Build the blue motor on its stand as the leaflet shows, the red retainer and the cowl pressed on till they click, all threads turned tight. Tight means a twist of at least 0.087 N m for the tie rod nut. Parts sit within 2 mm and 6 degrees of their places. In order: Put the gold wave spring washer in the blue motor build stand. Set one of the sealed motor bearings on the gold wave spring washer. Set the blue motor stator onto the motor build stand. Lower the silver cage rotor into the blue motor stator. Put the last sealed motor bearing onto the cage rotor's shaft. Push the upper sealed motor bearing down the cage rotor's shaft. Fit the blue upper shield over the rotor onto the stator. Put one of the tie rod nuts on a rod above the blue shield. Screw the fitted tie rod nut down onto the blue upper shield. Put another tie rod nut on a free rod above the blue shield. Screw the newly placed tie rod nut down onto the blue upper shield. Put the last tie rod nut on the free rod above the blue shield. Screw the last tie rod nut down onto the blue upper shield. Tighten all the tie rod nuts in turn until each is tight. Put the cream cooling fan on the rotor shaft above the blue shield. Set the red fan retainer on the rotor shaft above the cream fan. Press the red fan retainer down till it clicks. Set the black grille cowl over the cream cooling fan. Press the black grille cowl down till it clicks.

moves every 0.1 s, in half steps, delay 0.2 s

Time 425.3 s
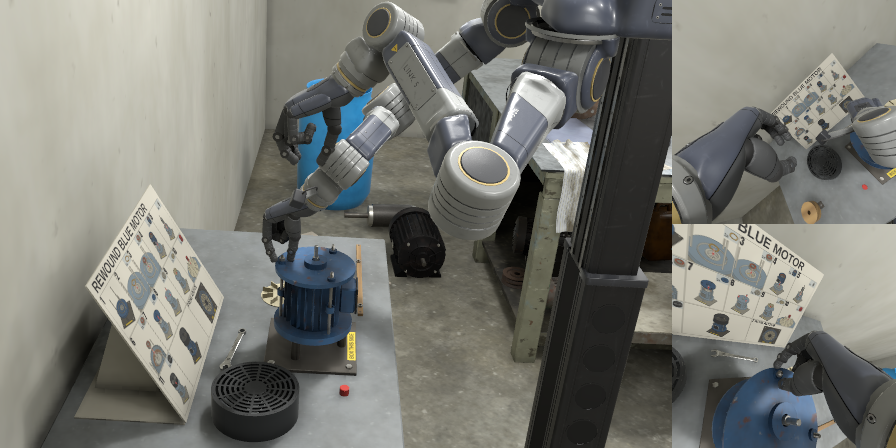C525 R485673580500600500414500552001t504536625i526558626m507545575r490542567l478540560e537619639 L496607537498600499598502481026t515473624i524433625m507433625r490460566l479461559e548588464

Rt510506499i496493498
hold
Ri498495498
hold
R502500501
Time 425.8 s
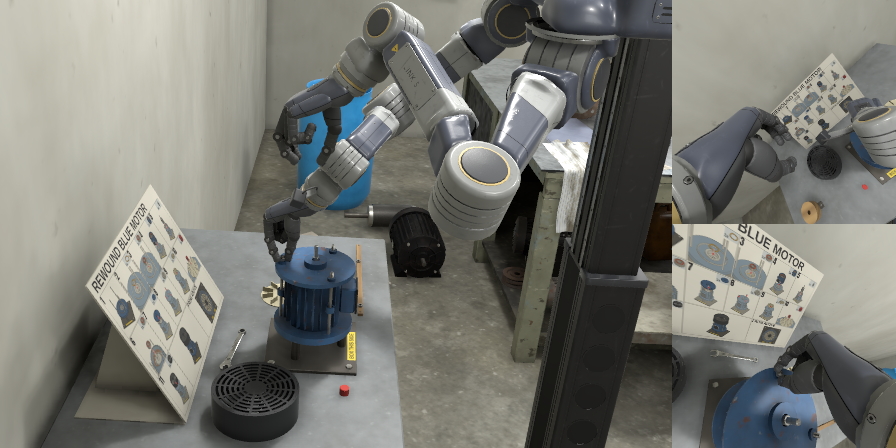C525 R485673580500600500414500552000t509539625i523554625m507545575r490542567l478540560e537619639 L496607537498600499598502481026t515473624i524433625m507433625r490460566l479461559e548588464

Ri498494498
hold
hold
hold
Rt505509498i499492497
